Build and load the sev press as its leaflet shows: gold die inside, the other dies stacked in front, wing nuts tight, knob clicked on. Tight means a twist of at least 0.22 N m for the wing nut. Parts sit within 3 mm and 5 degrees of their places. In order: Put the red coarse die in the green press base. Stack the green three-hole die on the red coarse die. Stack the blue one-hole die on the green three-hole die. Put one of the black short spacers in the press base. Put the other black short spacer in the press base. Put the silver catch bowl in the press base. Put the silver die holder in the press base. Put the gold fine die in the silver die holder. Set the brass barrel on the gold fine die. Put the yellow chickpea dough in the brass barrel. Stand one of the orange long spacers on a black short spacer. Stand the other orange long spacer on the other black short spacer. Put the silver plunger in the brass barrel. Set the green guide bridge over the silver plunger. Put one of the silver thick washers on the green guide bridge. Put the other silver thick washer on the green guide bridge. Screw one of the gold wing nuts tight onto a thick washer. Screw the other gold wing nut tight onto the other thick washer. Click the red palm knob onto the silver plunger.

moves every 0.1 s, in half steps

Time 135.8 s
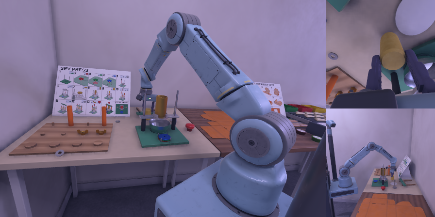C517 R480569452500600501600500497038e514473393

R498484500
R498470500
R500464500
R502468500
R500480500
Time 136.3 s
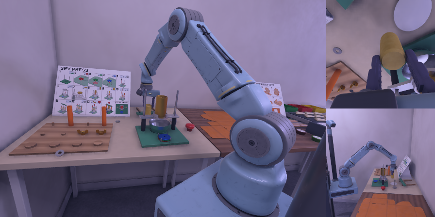C517 R480562452500600501600500497038e516470391

R500492500
hold
hold
R502474498
R504444496500498500500
R507414490500496500500
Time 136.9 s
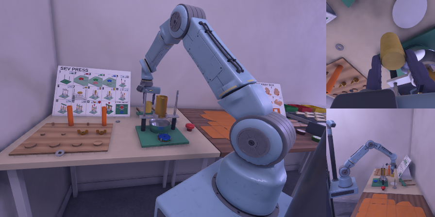C517 R480556452500600501600500498038e517467389

R513400483500496500500
R521392473500496500500
R528394462500494500500
R535408448500494500500
R542422436498496500500
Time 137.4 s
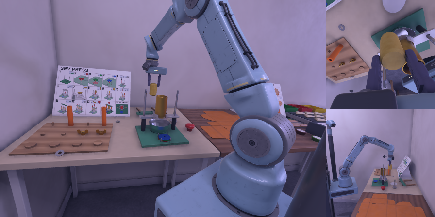C517 R487529443500600501600500502038e527453376

R546450429498496500500
R544478431500496500500
R535502442
R522514461
R511514479
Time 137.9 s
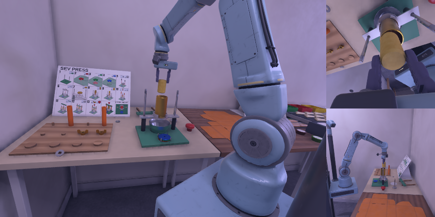C517 R497523428499600501600501504038e538444362

R505506490
hold
R500502500
hold
hold
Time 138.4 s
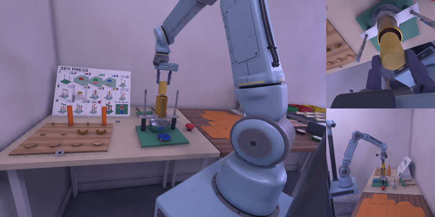C517 R497524426499600501600501504038e539443362

R500510500
R500520498500500498500
R500526498
R500528498
R500538500
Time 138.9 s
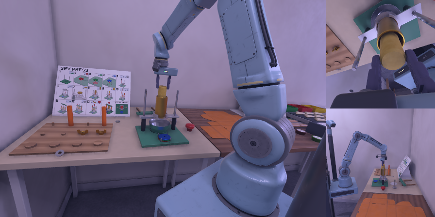C517 R497530426500600501600500504038e537444363

R500546500
R502540500
R502526500
R500514500
hold
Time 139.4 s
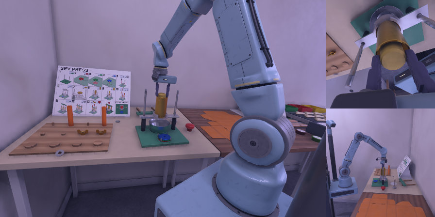C517 R497539426500600501600500505038e534446366

hold
hold
R500500500500500500513
hold
hold
hold
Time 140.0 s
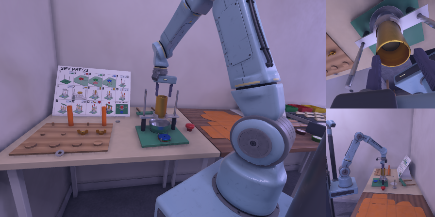C517 R497539426500600501600500505051e534446366

hold
hold
R500500496500484500513
R499500490500464500500
R501498488500448500500
R499498484500438500500
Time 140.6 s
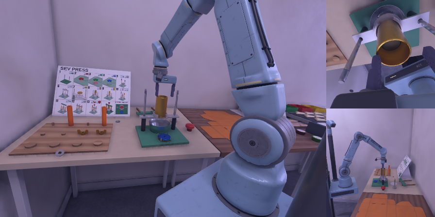C517 R497539424500600501596500528064e536445366

R499500484500436500500
R499500484500438500500
R501498488500448502500
R499500490500462502500
R500512496500480500500
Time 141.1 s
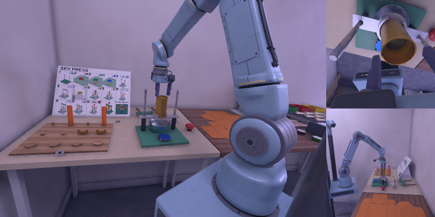C517 R497538421499600501570500571064e539444365

R500524500
R502528500
R502524500
R502514502
R502506502500500500485
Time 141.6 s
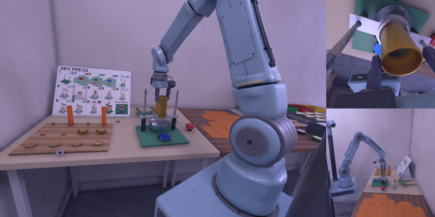C517 R498544421500600501568500573064e538445368

hold
hold
hold
hold
hold
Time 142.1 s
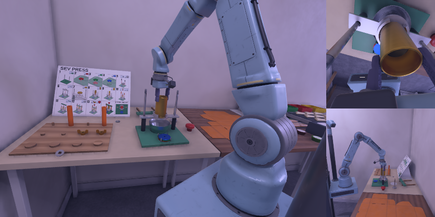C517 R498544421500600501568500573056e538445368

hold
R500496500500500500490
R498494500
R498494500
R498494496
R498496494
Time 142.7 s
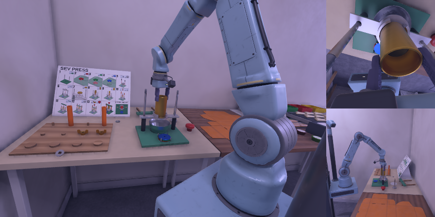C517 R497544421499600500568500573056e538445367

R496496494
hold
R498498498
R500498500
R500498502
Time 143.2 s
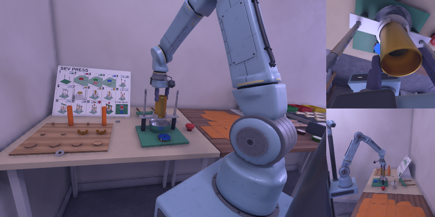C517 R497544420500600501568499573055e538445367

hold
R500498504
R502500502
R502504502500500500510
R500502500500500500507
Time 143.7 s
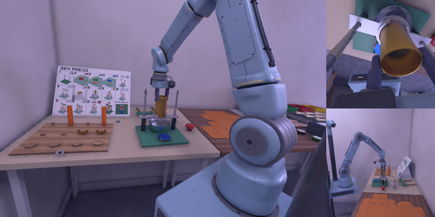C517 R497544421499600500568500573058e537446368

hold
hold
hold
R500492498
R498484498
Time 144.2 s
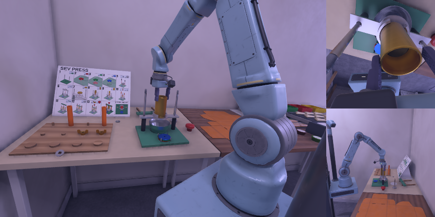C517 R497543421499600501568500573063e538445367

R500474498
R500470500500502500500
R502476504500516500500
R500486508500532500500
R501496512500550498500
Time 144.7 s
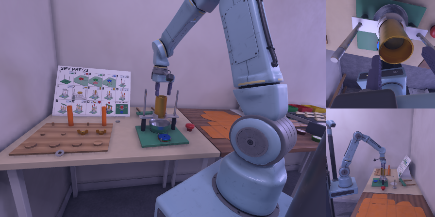C517 R497538422499600501579500561063e539444365

R501500514500562498500
R501502518500566500500
R501500516500564500500
R501500512500554500500
R499500510500538500500
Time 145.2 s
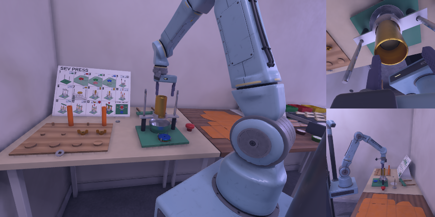C517 R497538425500600501600500510063e536445366

R500500506500520500500
hold
R500500500
hold
R500498500
R496488500
R490476503500502500500
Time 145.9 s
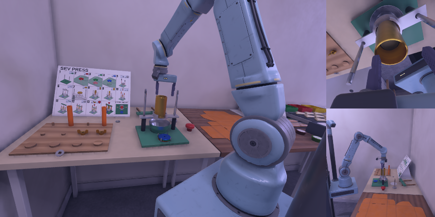C517 R497537426500600501600500505063e535445365

R472472508500504500500
R451476517498506502468
R421486524498510504500
R397496528498518506500
R381506525497526510500
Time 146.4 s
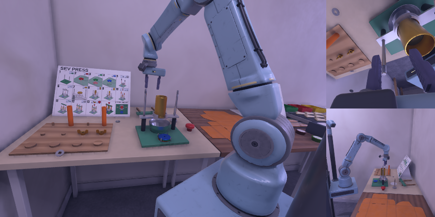C517 R481532431497600500600503495037e527450370

R379514519495534512500
R380522505491546517500
R375528491487558521500
R379532483483566523500
R381534479481568523500
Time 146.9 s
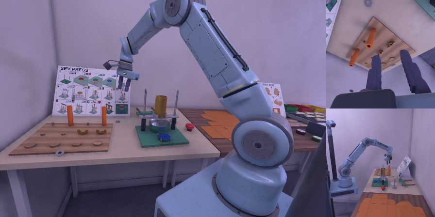C517 R451537431483598495589513457031e510463376

R379536479477566521500
R381534483477560519500
R379536485477554517500
R383536483477548515500
R387536482477544515500
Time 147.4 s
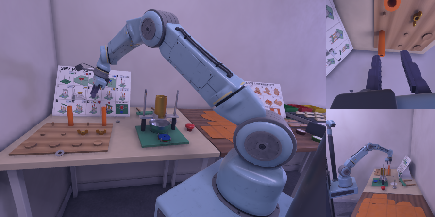C517 R415547425461592490546510412031e493479377

R397532482479538513500
R421524486485528511500
R445516491488520507500
R472506498494512504500
hold
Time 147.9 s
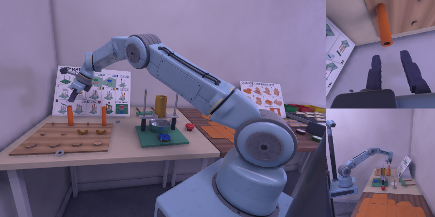C517 R396553422452587488523500403031e484494378

R500500500
hold
R498504500
R490516497
R480532493
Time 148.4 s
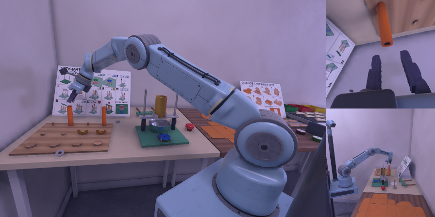C517 R396554421451587489523500403031e484495378

R484540495
R494536498
R500534500
R500532498
R500518498
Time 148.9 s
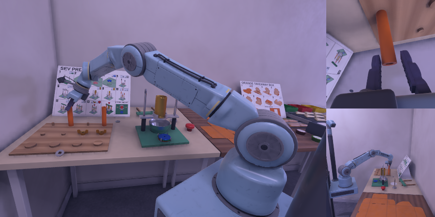C517 R393564421451587489523500403031e481500378

R500506498
hold
R500500498500500500484
hold
hold
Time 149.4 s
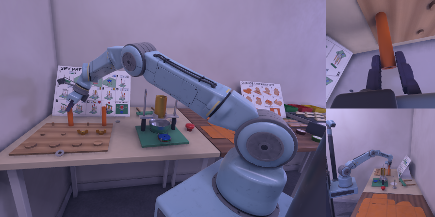C517 R393565420451587489523500403022e481500378

hold
hold
hold
R500500500500500500490
hold
hold
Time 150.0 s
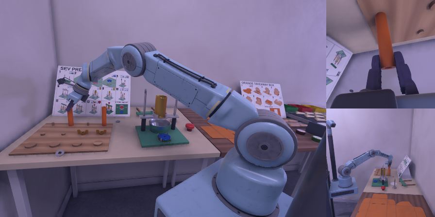C517 R393565420451587489523500403021e481500378

hold
hold
R500476500
R504450500
R514430501502496500500
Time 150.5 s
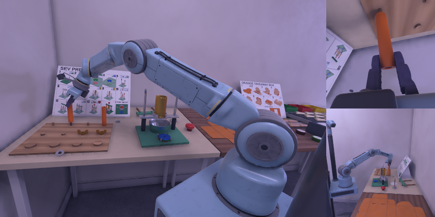C517 R394558420451587489523500403021e482498378

R530424502502492500500
R556418505500488500500
R578418506500486498500
R595426507500484498500
R601434508498484498500
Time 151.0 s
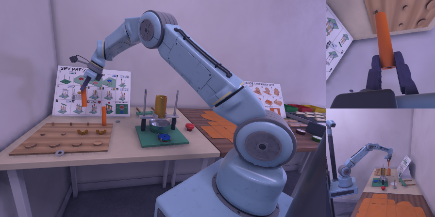C517 R413537422453587484535501406021e494478376

R605440510498484498500
R609442510500486498500
R609446510500486500500
R611448512498488500500
R611452514498488498500
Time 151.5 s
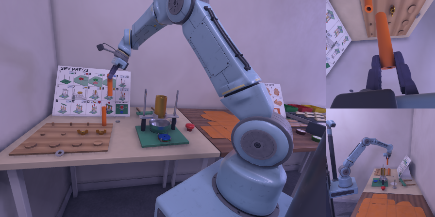C517 R442522425456587478546501411021e514460375

R611450512500488498500
R611452512500490500500
R609452510498492500500
R607454508498492500500
R599462506
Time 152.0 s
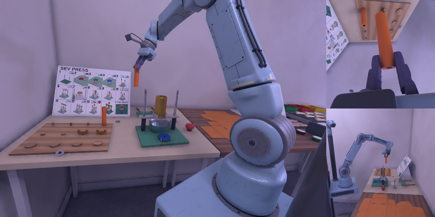C517 R471509427458587474553501415021e531449372

R578478502
R554492495500498498500
R530500496
R514500499
R504502500
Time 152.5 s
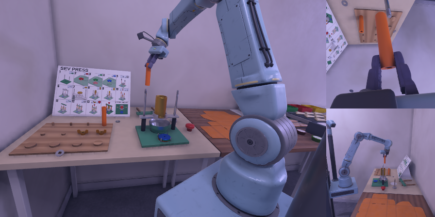C517 R482507427459587474554500416021e538446369

hold
hold
hold
R497504482
R496510468
R496514468
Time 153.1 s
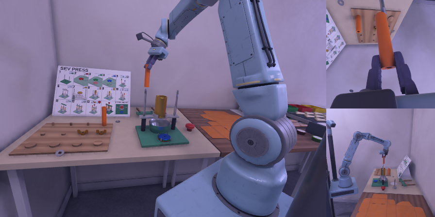C517 R481509423459587474554500416021e539445367

R497516482
R498518492
R500526498
R500542500
R500558500
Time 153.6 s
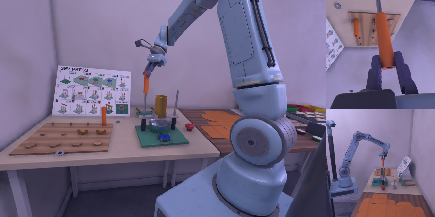C517 R481517421459587473554500416021e538445367

R500566500
R502568500
R502570500
R500568500
R500564500
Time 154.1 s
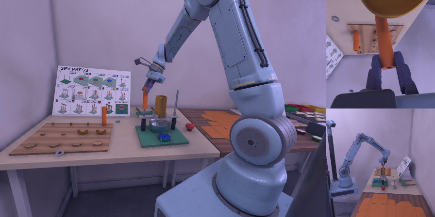C517 R481536421458587473554500416021e534448372

R502554500
R502540500
R502526500
R502512500
hold
hold
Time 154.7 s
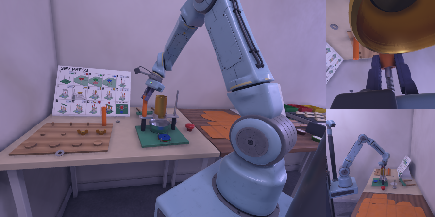C517 R481544421458587473554500416021e532451376

R500502500500500500510
R500502500500500500508
hold
R502500498
hold
